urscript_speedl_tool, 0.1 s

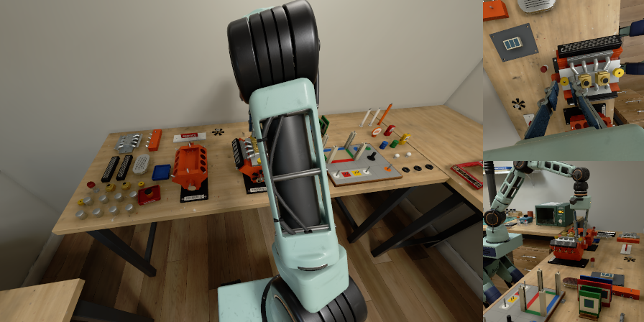R 47 415 584, 0 100 0, 25 0 -97, 27. Base. Camera 1392, 0 71 70, 100 0 0

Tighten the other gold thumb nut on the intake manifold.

speedl(in_tool([0.000, 0.000, 0.000, -0.02, -0.04, -2.16]), a=5)
rq_move(206)
set_base([0.000, 0.000, 0.00])
